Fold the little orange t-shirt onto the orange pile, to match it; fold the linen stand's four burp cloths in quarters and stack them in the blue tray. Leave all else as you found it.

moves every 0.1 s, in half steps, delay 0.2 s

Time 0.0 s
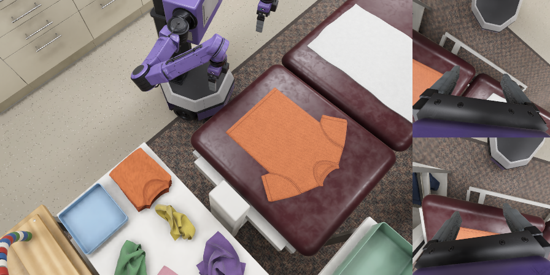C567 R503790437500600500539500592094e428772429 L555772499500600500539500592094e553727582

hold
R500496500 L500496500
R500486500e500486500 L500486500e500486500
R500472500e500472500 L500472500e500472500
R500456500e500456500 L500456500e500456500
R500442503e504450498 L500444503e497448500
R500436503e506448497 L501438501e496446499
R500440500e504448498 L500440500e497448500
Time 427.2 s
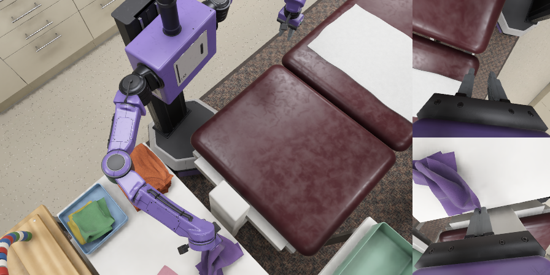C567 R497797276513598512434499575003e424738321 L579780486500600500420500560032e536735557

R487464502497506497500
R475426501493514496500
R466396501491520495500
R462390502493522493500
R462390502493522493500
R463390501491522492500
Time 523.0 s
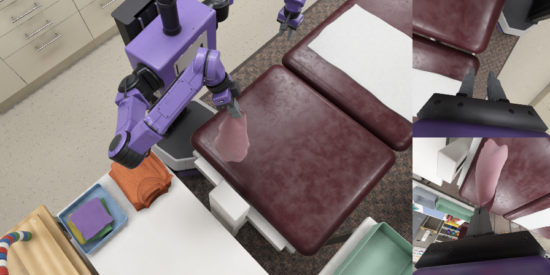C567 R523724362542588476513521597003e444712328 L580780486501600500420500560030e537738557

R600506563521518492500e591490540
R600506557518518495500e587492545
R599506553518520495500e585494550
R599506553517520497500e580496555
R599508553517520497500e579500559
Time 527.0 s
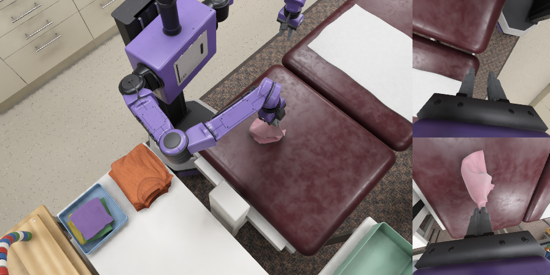C567 R555774373526597498565484574003e467731332 L580780486501600500420500560030e537738557

R447562457513504504500
R445562459513504507500e437544470
R447562457513504507500
R445562459511502505500
R445564459513502504500
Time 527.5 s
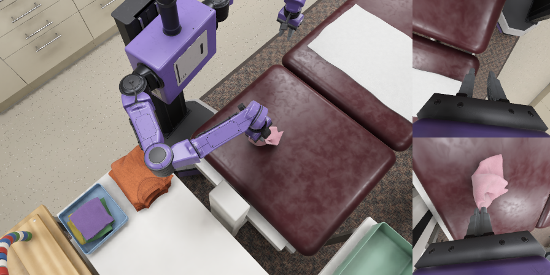C567 R544787364523597506567480571003e454740325 L579780486501600500420500560030e536738557

R445564459513504504500
R447562457514504505500
R450558460511504505500e443530493
R463542473
hold
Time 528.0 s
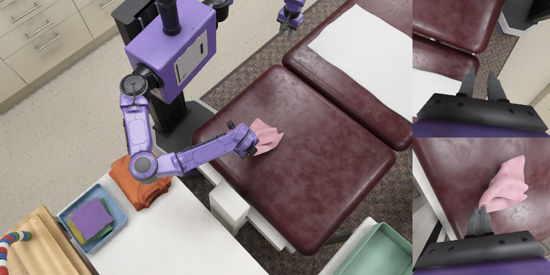C567 R532801355520597515570475567003e440746322 L579780486501600500420500560030e536738557

R493506496501500501500
hold
R500500500
hold
L491506480
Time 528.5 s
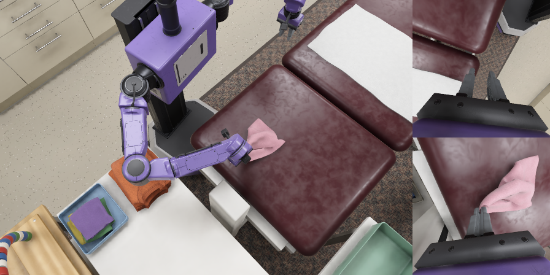C567 R528805352518597518570474566003e437748321 L580780486501600500420501560030e537738557

L478516445500502500500
L464524410500504500500
L457528392500506500500
L454530389
L454530389497504500500
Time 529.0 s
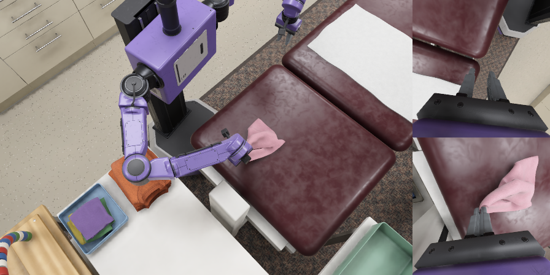C567 R528805353518597518570475566003e437748321 L576783476501600500421500561030e545739552

L452530388496504499500
L452530388496506499500
L454530386
L454530386499504499500e571518391
L454530386499504499500e565520383
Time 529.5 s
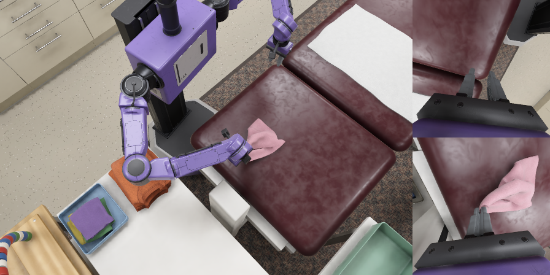C567 R528805352518597518570475566003e437748321 L566789453501600499423501564030e563740534

L452530388499506499500e555526381
L452530388
L454532386496504499500
L454532386496504499500
L454530386496506499500
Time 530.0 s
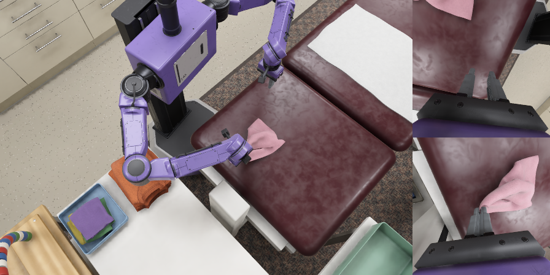C567 R528805352518597518570475566003e437748321 L555796429502600500425502566030e574745508

L452530388
L454530386497504500500e493528377
L461526407499504499500
L478516443
hold
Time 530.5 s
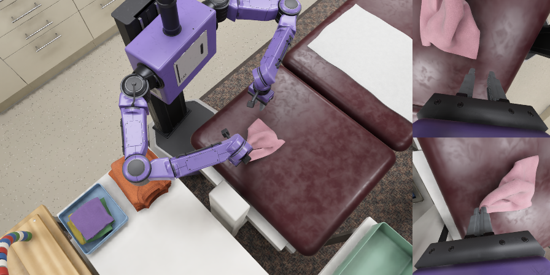C567 R528805352518597518570475566003e437748321 L545802405502600498427503568030e575749482

hold
hold
hold
L526502475500500503500
L554506452503500503500
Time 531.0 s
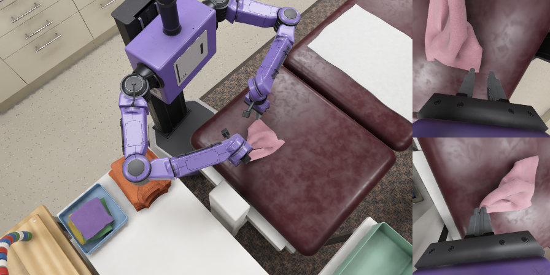C567 R528805353518597518570475566003e437748321 L543804400503600498428504569030e574750479

L576506435504500504500
L582508432504502504500
L583506430502502504500
L581506430502502504497
L581506430503502503497
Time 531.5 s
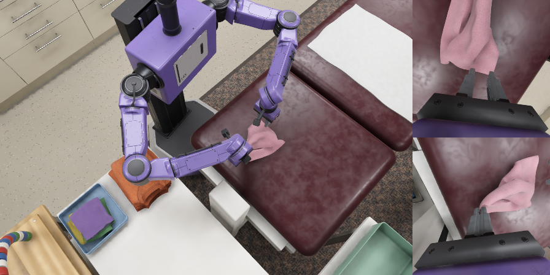C567 R528805352518597518570475566003e437748321 L556805389500600501428500570030e573748470

L579512432503502503500
L562528446e472512443
L542546462e476524458
L521542481e485526478
hold
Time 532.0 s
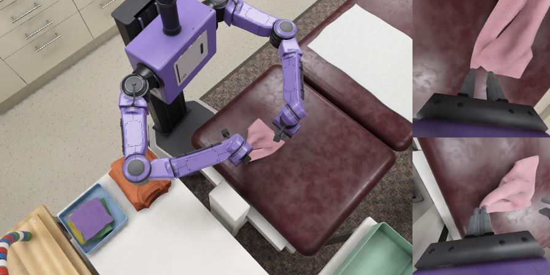C567 R528805352518597518570475566003e437748321 L571808376497600503429496570027e567749457

hold
hold
hold
L504520501
L506536503
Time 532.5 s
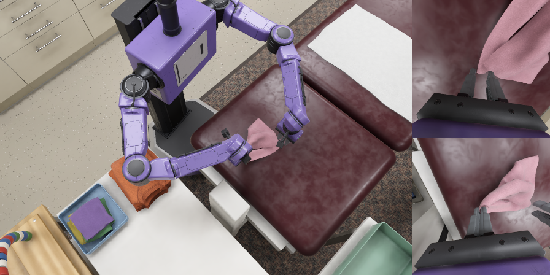C567 R528805352518597518570474566003e437748321 L573812374498600502429497570027e566751456

L506536503
hold
hold
hold
hold
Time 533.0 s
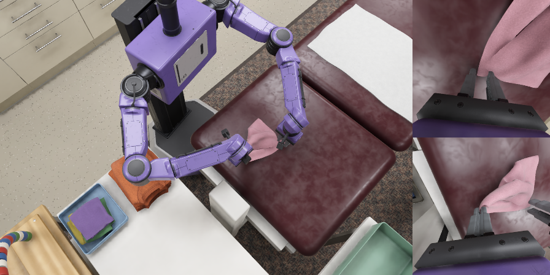C567 R528805352518597518570475566003e437748321 L574818374498600502429497570027e565753456

L499510499
L497518497
L496518499
L496510502500500500496
L494506506
L494506506500500500491
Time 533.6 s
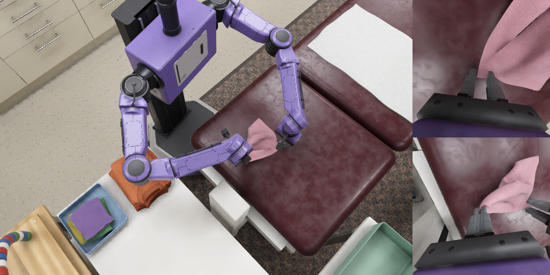C567 R528805352518597518570474566003e437748321 L574819374498600502429497570027e565754456

L494506506
L496506504500500500494
L494506506
L494506506501500499489
hold
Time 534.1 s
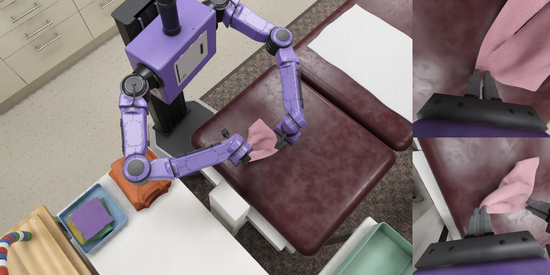C567 R528805352518597518570474566003e437748321 L573819375498600502429497570011e566754457

hold
L499506504501500501500
hold
hold
hold
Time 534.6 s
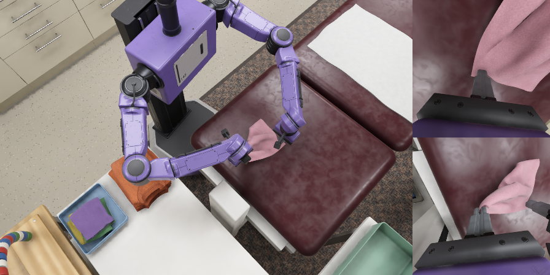C567 R528805352518597518570474566003e437748321 L572819376498600502429497570000e566754458

L502484504500500497500
L504462507
L509440508496500496500
L509436508
L504452507497500497500
hold
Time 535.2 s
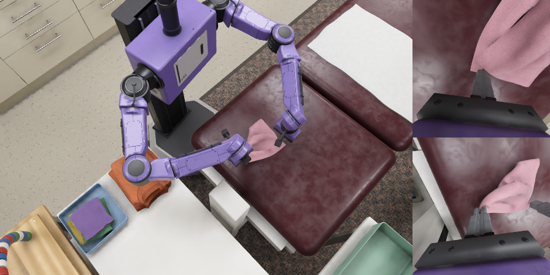C567 R528805352518597518570474566003e437748321 L573813377499600501429499571000e568750460

hold
hold
L496502493500512500510
L490504487501526501513
L483506483501536501500
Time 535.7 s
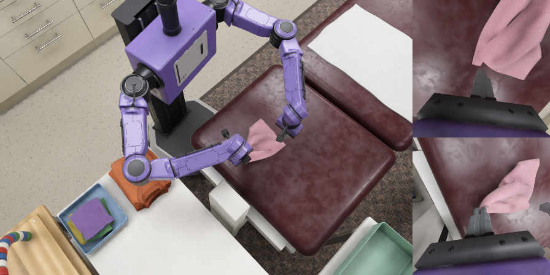C567 R528805352518597518570474566003e437748321 L573809377500600500429500571000e569748461

L481508482501540501506
L483508483501540501500
L483506483503540500507
L483506483503540500500
L481508482501540501506
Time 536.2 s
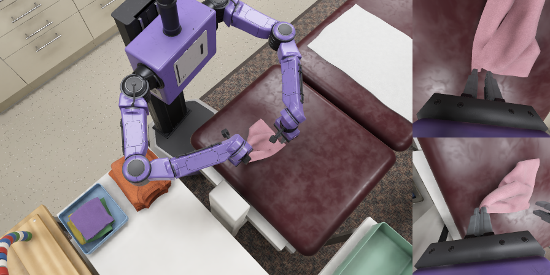C567 R528805352518597518570475566003e437748321 L570810374499600501450499587026e566748456

L484508482501540501500
L484508485501538501500
L488514489501526501500
L494522494e491520492
L499530499e494522494
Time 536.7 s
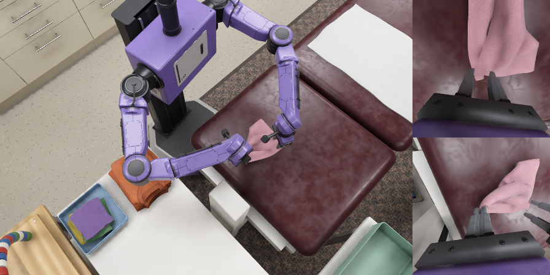C567 R528805352518597518570475566003e437748321 L566812370499600503477497597032e564747452

L500530500e496522499
L500522500
hold
hold
hold
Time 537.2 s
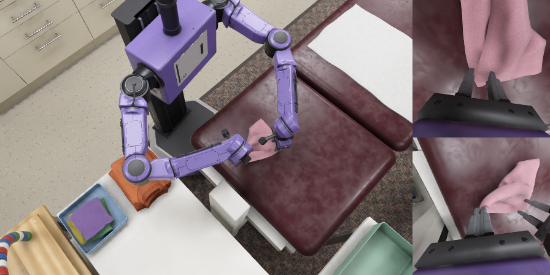C567 R528805352518597518570475566003e437748321 L566817370499600503480496598032e563751451

L500506500
L500510500
L500510497
L500506497500500500495
L501502496
L501500496500500500490
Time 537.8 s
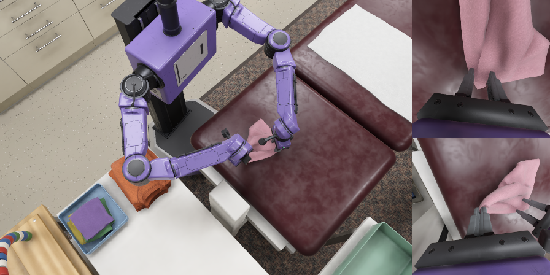C567 R528805352518597518570475566003e437748321 L566818370499600503480497598032e562751451

L501500493
L501500493500500500496
L501500493
L501500496500500500495
L500500494
